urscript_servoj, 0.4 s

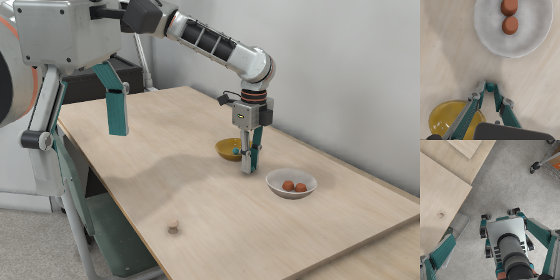R joints 138 0 -88 93 -92 110 -122, 412 78 316, 0 0 -100, 0 -100 0, 144. L joints -32 111 22 84 130 -78 -6, 537 643 42, 0 0 -100, -50 -86 0, 21. Torso joints 173. Camera 638 -290 521, -20 89 -40, 97 22 1
servoj([2.4121, 0.0042, -1.5311, 1.6272, -1.6076, 1.9167, -2.1241]) # right
rq_move(0) # right
servoj([-0.5585, 1.9330, 0.3870, 1.4651, 2.2722, -1.3606, -0.1028]) # left
rq_move(218) # left
set_torso([0.173])

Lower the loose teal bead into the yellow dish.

servoj([2.4120, 0.0030, -1.5316, 1.6259, -1.6077, 1.9168, -2.1245]) # right
servoj([-0.3496, 1.8853, 0.3382, 1.4322, 2.3403, -1.5798, -0.0888]) # left
rq_move(223) # left
